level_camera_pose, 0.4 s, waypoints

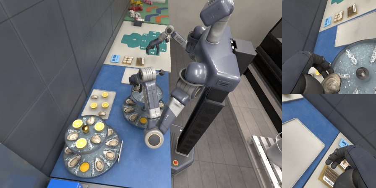R 150 723 1182, 0 100 0, -100 0 -3, 59, tips 15 10 124, 24 83 125, 6 83 125, -10 40 66, -21 39 60. L 25 651 658, -1 100 2, 40 2 -92, 37, tips 15 -21 124, 24 -73 125, 6 -72 125, -10 -42 56, -22 -42 51. Base. Camera 910, 5 73 68, 100 -6 0
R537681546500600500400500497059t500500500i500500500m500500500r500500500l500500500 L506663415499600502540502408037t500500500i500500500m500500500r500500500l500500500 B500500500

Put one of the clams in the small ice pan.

R538681546r500501500 L507671415500600502540502408022t501490498i499506499m500505499l501500500
